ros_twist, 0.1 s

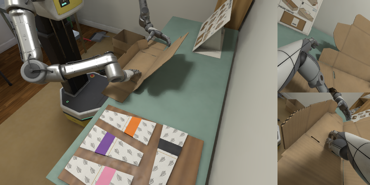R 581 -169 782, 2 4 -100, 4 100 4, 39, tips 31 106 99, 29 155 105, 5 167 108, -19 156 105. L 610 206 843, 28 -84 -46, -95 -32 0, 104, tips 6 39 115, 25 -142 112, 7 -143 112, -11 -143 108. Base. Camera 947 -753 1525, -28 58 -76, 90 44 0

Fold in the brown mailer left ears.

right_twist: {linear: {x: 0.000, y: 0.000, z: 0.000}, angular: {x: 0.00, y: 0.00, z: 0.00}}
right_gripper: {position: 0.024}
right_thumb: {thumb_x: 0.000, thumb_y: 0.000, thumb_z: 0.000}
right_index: {index_x: 0.000, index_y: 0.000, index_z: 0.000}
right_middle: {middle_x: 0.000, middle_y: 0.000, middle_z: 0.000}
right_ring: {ring_x: 0.000, ring_y: 0.000, ring_z: 0.000}
left_twist: {linear: {x: 0.066, y: -0.086, z: -0.001}, angular: {x: -0.01, y: -0.04, z: 0.38}}
left_gripper: {position: 0.104}
left_thumb: {thumb_x: 0.000, thumb_y: 0.000, thumb_z: 0.000}
left_index: {index_x: 0.000, index_y: 0.000, index_z: 0.000}
left_middle: {middle_x: 0.000, middle_y: 0.000, middle_z: 0.000}
left_ring: {ring_x: 0.000, ring_y: 0.000, ring_z: 0.000}
cmd_vel: {linear: {x: 0.000, y: 0.000}, angular: {z: 0.00}}
